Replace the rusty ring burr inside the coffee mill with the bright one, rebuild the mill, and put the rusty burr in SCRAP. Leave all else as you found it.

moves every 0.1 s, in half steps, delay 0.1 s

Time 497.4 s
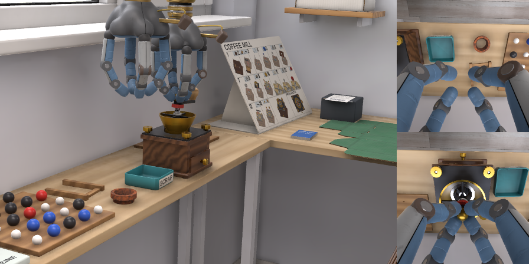C513 R484569638500600500405500468013t500483679i517500679m500516680r484500679e548490720 L464559590500600500532500405031t500525678i525500678m500475679r475500679e489441500

hold
hold
R504496500
hold
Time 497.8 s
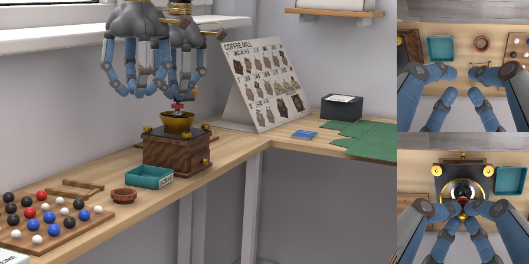C513 R484568638500600500405500468013t500483679i517500679m500516680r484500679e548490721 L464559590500600500532500405031t500525678i525500678m500475679r475500679e489441500

hold
hold
R502504501
R502510501
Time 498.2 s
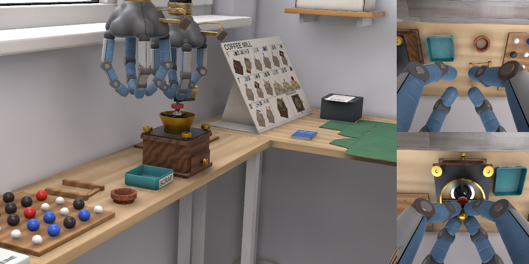C513 R484568638500600500405500468013t500483679i517500679m500516680r484500679e548490720 L464559590500600500532500405031t500525678i525500678m500475679r475500679e489441500

R504510502
R504508502t500504498i495500497m500495497r505499497
Rt500501499i498500499m500498499r502500499
R502500501t500499500i501500500m500501500r499500500
